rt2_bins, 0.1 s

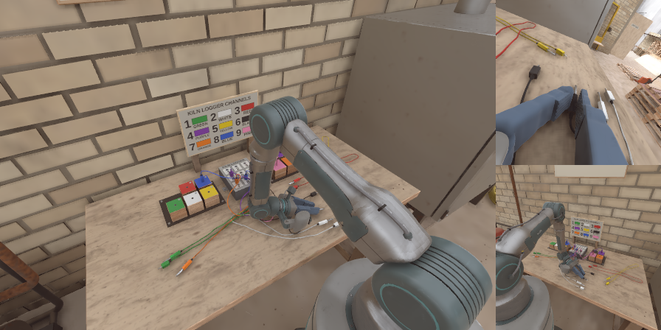R 417 -203 20, -33 -87 -37, -95 30 12, 10. Base. Camera 45 324 760, 66 -40 -64, -54 -84 -3

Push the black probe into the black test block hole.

0 131 128 134 130 127 125 254 128 128 128
